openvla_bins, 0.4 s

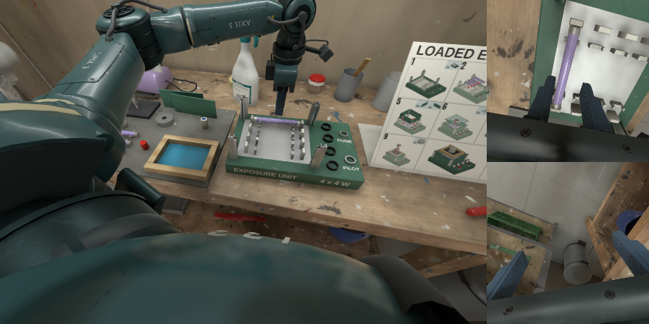R 449 231 149, 1 64 77, -42 -69 59, 110. L 98 -151 526, 0 64 77, -16 76 -63, 32. Base. Head 36 50. Camera 425, 0 -64 -77

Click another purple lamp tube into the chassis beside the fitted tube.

128 128 128 128 128 128 255 56 140 126 127 129 131 75 128 128 128 128 128
